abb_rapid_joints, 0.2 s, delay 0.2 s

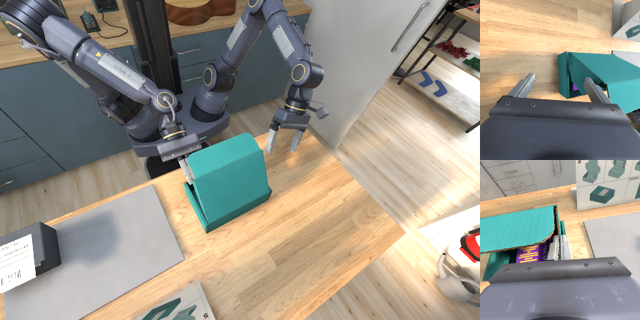R joints -23 11 9 123 -94 39 101, 490 -105 152, 83 -2 -56, -5 -100 -4, 2. L joints 0 14 4 90 1 56 -2, 523 184 174, 35 -38 -86, -10 -93 37, 100. Torso joints 387. Base. Camera 799 -191 714, -45 35 -82, 50 86 10
T_ROB_R: MoveAbsJ [-22.6,10.5,9.5,123.5,-94.2,39.1,101.4], vmax, fine, tool0;
T_ROB_R: g_MoveTo 2.0;
T_ROB_L: MoveAbsJ [0.2,13.8,4.5,89.7,1.1,55.6,-1.9], vmax, fine, tool0;
T_ROB_L: g_MoveTo 100.0;
Set_torso [387.3];
Set_base [0.0,0.0,0.0];

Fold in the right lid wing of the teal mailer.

T_ROB_R: MoveAbsJ [-22.6,10.5,9.5,123.8,-95.2,39.2,102.4], vmax, fine, tool0;
T_ROB_R: g_MoveTo 0.1;
T_ROB_L: MoveAbsJ [1.7,32.7,9.2,68.8,9.0,71.9,4.2], vmax, fine, tool0;
